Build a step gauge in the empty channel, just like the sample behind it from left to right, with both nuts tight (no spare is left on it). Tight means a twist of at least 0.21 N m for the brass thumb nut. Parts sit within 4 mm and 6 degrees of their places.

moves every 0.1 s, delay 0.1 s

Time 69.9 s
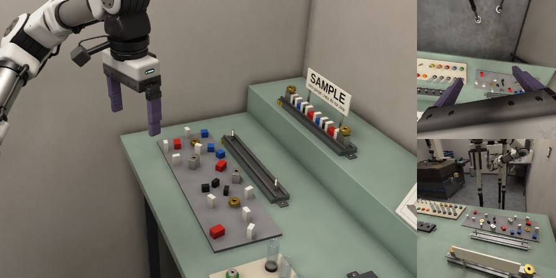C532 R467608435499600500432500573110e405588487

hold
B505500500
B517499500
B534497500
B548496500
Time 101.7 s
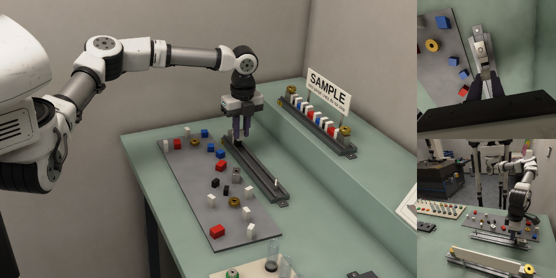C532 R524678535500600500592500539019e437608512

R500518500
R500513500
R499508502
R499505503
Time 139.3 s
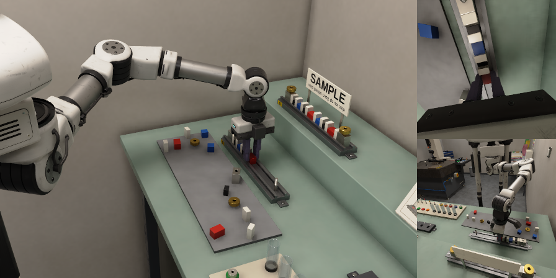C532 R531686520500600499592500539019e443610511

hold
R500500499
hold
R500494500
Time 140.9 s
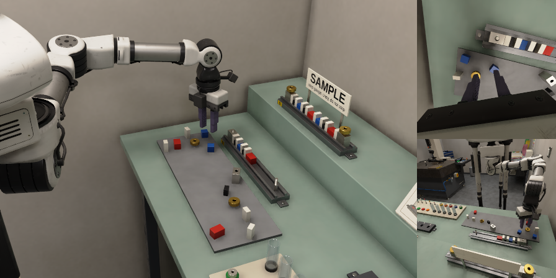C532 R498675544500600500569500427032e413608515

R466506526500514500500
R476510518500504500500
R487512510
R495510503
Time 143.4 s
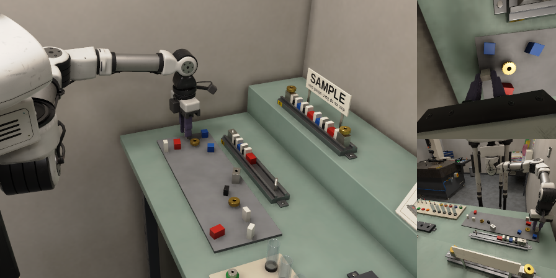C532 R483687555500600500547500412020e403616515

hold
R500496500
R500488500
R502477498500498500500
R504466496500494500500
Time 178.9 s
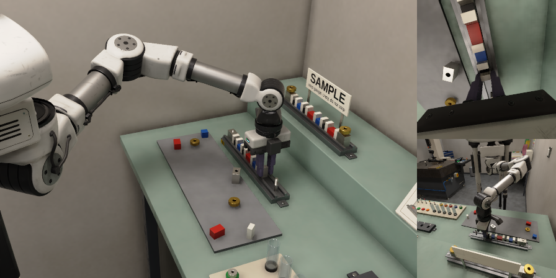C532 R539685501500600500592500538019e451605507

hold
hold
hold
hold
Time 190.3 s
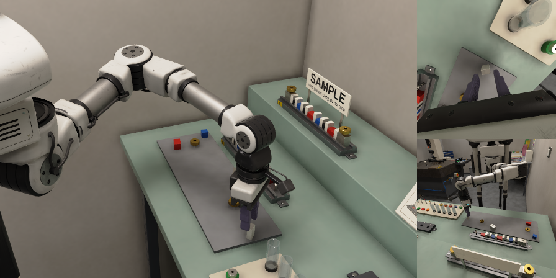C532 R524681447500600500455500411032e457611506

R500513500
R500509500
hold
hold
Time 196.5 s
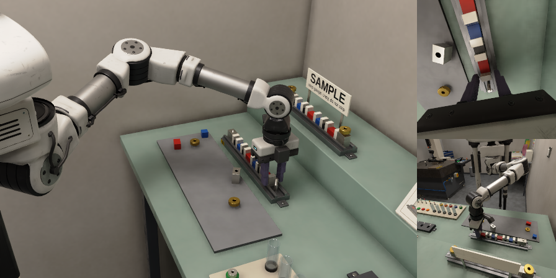C532 R542685492500600500592500538032e455607506

R500496500
R500488500
R493480502500506500500
R481475506500517500500
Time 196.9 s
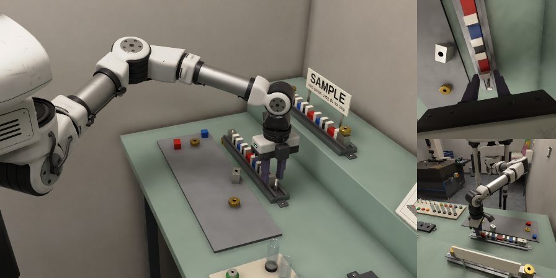C532 R542682492500600500592500538032e455606505

R468479511500529500500
R458488516501537500500
R457499517500533500500
R462506514500520501500
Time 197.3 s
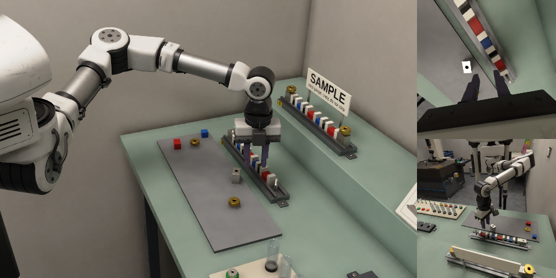C532 R529675497500600500600500497032e443602509

R474510509500508501500
R486512505
R495510502
hold
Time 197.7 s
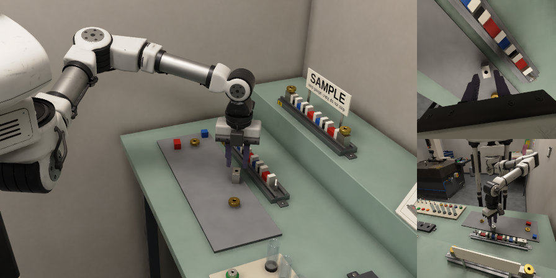C532 R520679500500600500599500485032e432603512

hold
hold
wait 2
R500504500500502500500
R500509500500503500500
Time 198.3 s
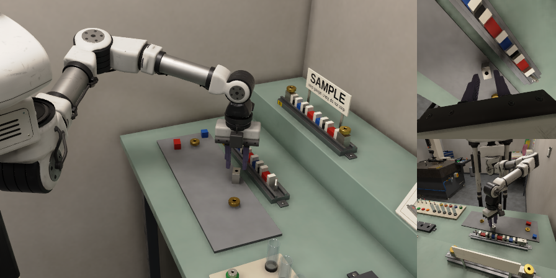C532 R519679500500600500599500486032e432603512

R500515500
R501517501
R500514501
R500508500
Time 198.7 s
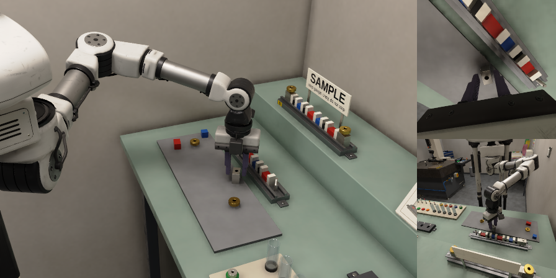C532 R520685500500600500599500483032e432606513

R500504500
hold
R500500500
hold
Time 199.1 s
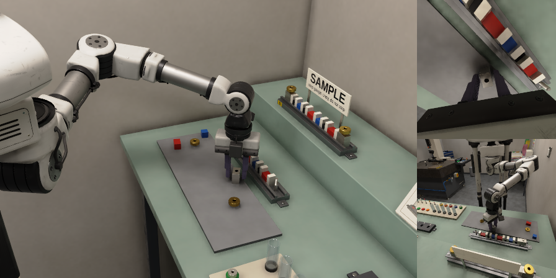C532 R520687500500600500599500483032e433607513

hold
hold
R500500500500500500478
hold
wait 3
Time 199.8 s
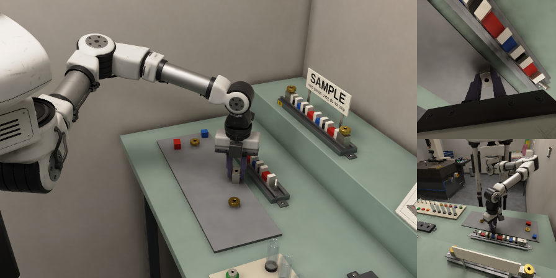C532 R520687500500600500599500483020e433607513

hold
R500499500
R500493500
R500484500
R503471498500497500500
R508463494500492500500
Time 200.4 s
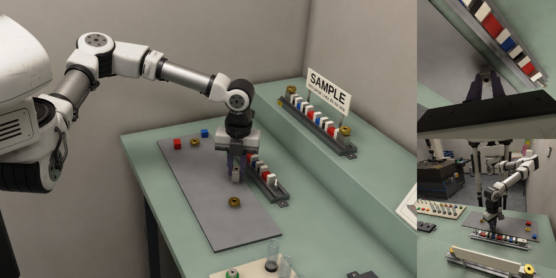C532 R520684500500600500599500483020e432605513

R522467486500481500500
R536479476499471500500
R545491470499467500500
R545497470500469499500
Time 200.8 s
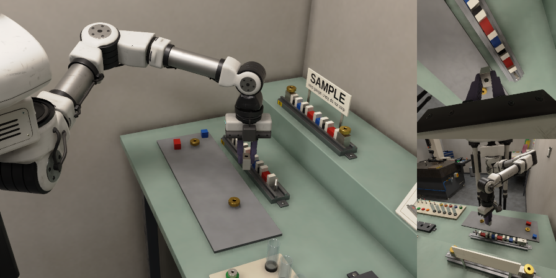C532 R527672495500600500600500507020e440599509

R539500474500479499500
R530503480500490499500
R519506488500497500500
R509508494
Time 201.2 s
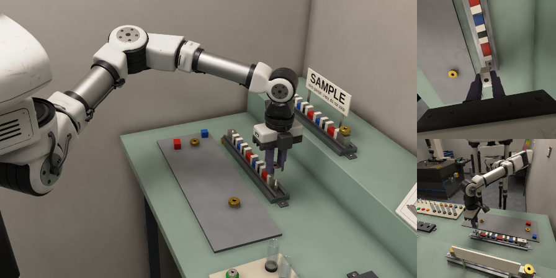C532 R543672484500600500593500538020e456599503

R503505498
R501502499
hold
hold
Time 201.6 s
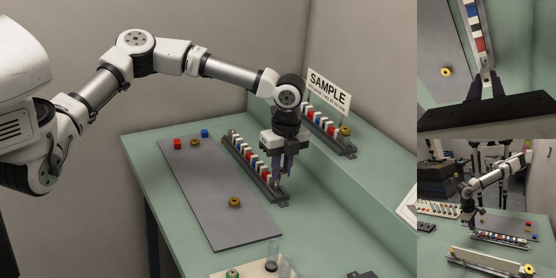C532 R546674483500600500592500538020e459600502

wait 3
R498500505
R496500510
R495502511
R496503508
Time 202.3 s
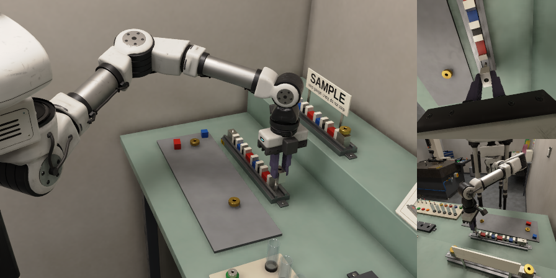C532 R545674485500600500592500538020e458601502

R498505504
R500506501
R500511500
R500514500e501511503
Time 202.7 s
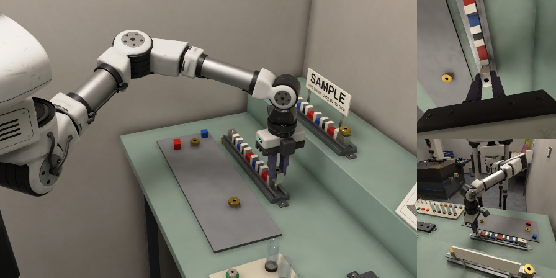C532 R544677487500600500592500538020e457601503

R500517500
R500517500
R500514500
R500509500
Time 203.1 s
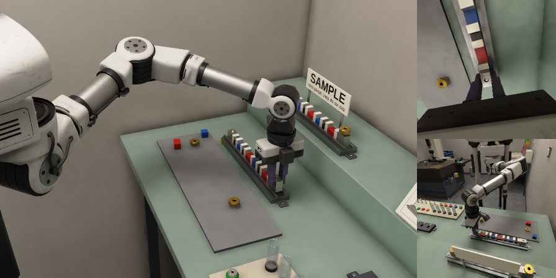C532 R544684487500600500592500538020e458606504

R500504500
hold
hold
R500502500500500500520
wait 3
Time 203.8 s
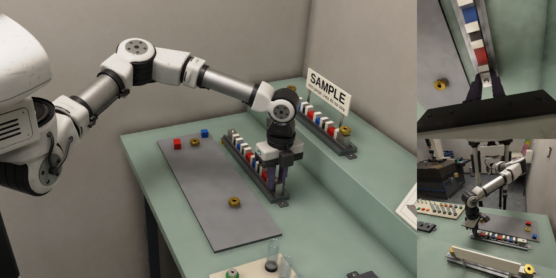C532 R544685487500600500592500538020e458607504

hold
hold
R500494500
R500486500
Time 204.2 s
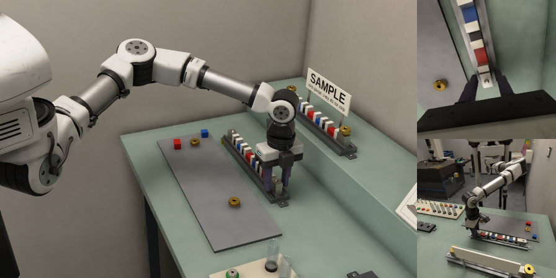C532 R544685487500600500592500538040e458607504

R492478496
R477475489
R461480483
R450489478
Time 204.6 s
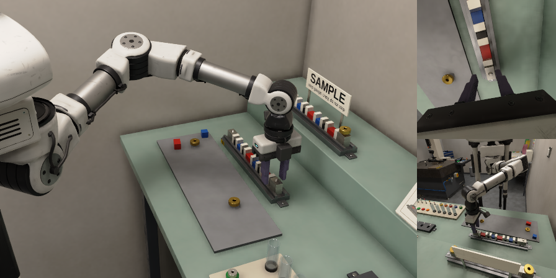C532 R541678485500600500592500538040e454602505

R448500477e461500514
R455505479499501501500e468509513
R469510486e478509509
R483511492e490504504
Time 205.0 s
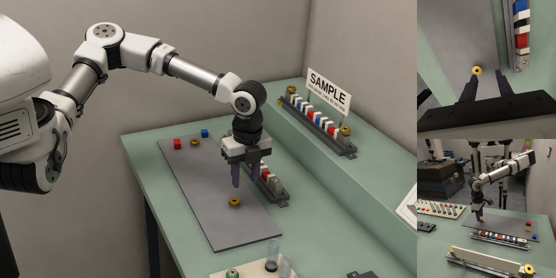C532 R521676476500600500593500538040e439599509

R493510497
hold
R500502500
hold
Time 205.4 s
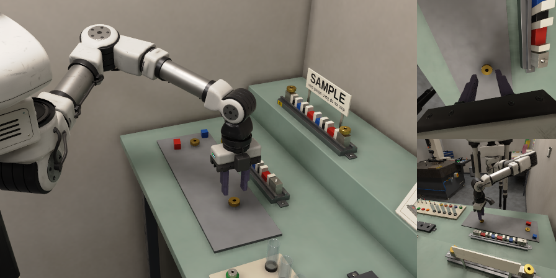C532 R517679474500600500593500537040e437601510

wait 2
R501506500
R501512500
R501519500
R500521500
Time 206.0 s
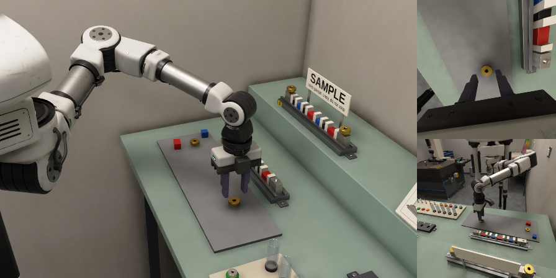C532 R517682474500600500593500537040e438602511

R500518500
R500512500
hold
hold
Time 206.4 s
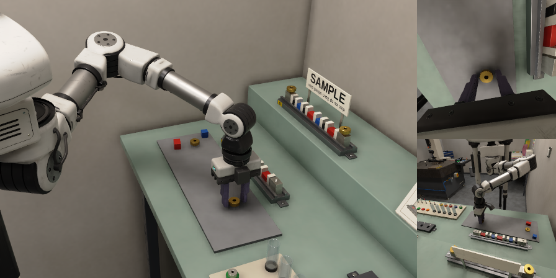C532 R517689474500600500593501537040e439605511

R500500500
hold
hold
R500500500500500500477
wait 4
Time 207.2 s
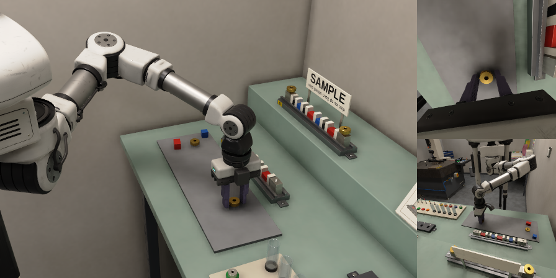C532 R517689474500600500593500537029e439605511

hold
R500496500
R500488500
R500476502500498499500
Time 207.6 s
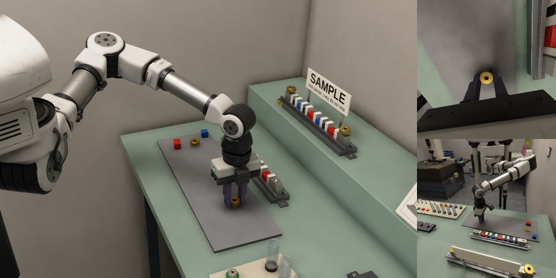C532 R517688474500600500593500537026e439605511

R500464506500496500500
R501464518500491500500
R503474534500485500500
R505488550500478500500
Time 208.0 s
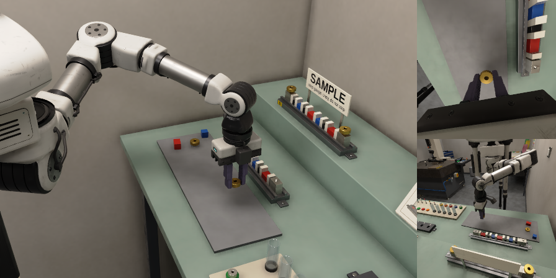C532 R518675479500600500589500545026e435599510

R505495563500471500500
R506499568500466500500
R506499570500463500500
R506500569500464500500e502508502
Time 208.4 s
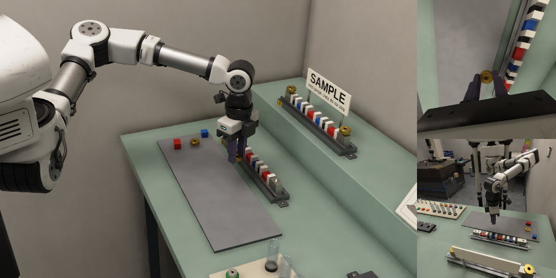C532 R520673504500600499563501578026e431598511

R506499570501466499500e506510502
R505500566501471499500
R505500559501477500500
R505501549501485500500
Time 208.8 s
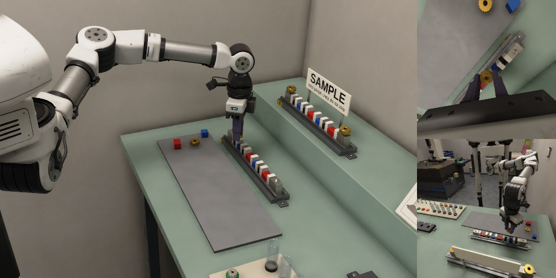C532 R521673531500600499523501597026e433602511

R504502541
R503505530
R502508517
R502508507
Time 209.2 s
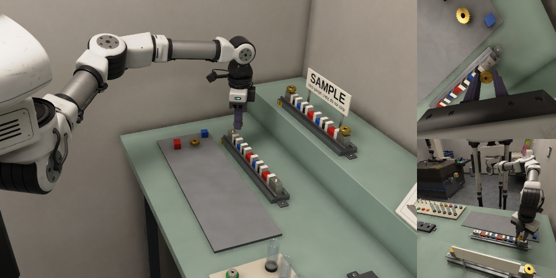C532 R523675546500600500514500599026e439606511

hold
hold
hold
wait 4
R496500500
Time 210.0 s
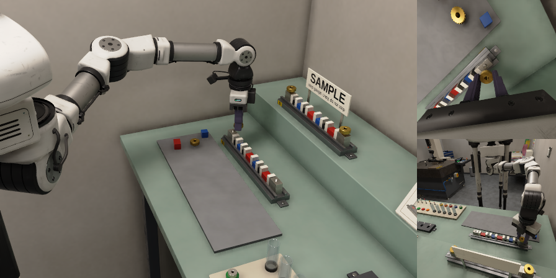C532 R523676547500600500514500599026e441608511

R492501501
R491501502
R492502502
R495503501
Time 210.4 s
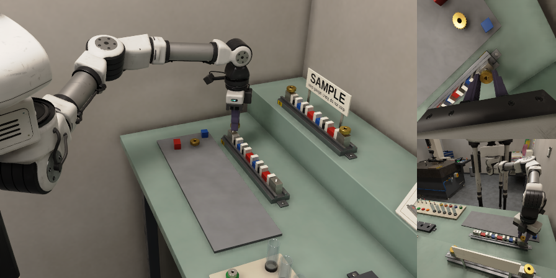C532 R520677548500600500514500599026e438607512

R497504500
R500504500
R500504500
hold
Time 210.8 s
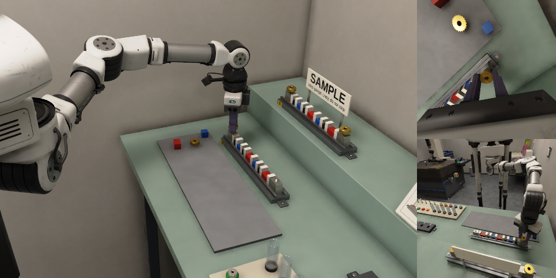C532 R519678548500600500514500599027e437608512

hold
R500501499500523500500
R500501499500546500500
R500501499501559500500
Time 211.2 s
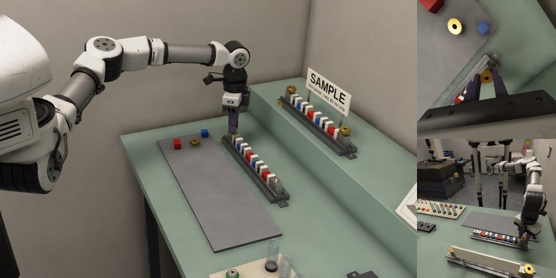C532 R519678548500600500533500594026e437608512

R500501500501560500500
R500501500501560501500
R500501500501560501500
R500501499501560500500
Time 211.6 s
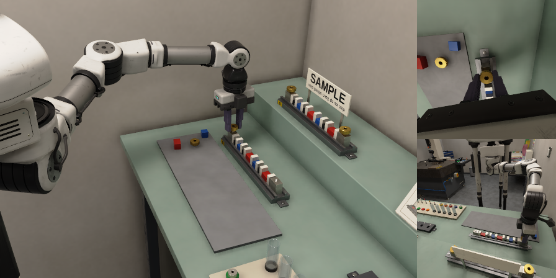C532 R519678548500600500592501539027e437611513

R501501499501560500500
R501501500501560500500
R501501500501560500500
R500501500501560500500
